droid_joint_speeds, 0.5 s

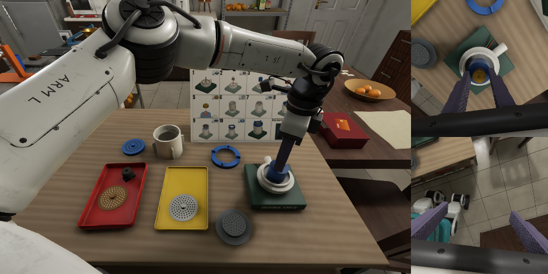R joints 7 137 24 105 -35 101 -152, 301 -322 403, 0 0 -100, 0 -100 0, 128. L joints 107 2 -116 61 -62 77 138, 545 13 125, 0 0 -100, 100 -7 0, 38. Torso joints 372. Base. Head 27 41. Camera 145 38 509, 67 34 -66, 45 -89 0

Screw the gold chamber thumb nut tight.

[0.00, 0.00, 0.00, 0.00, 0.00, 0.00, 0.00, 0.00, -0.01, 0.00, 0.01, 0.00, -0.01, 0.01, -0.07, 1.00, 0.000, 0.000, 0.000, 0.000, 0.00, 0.00]
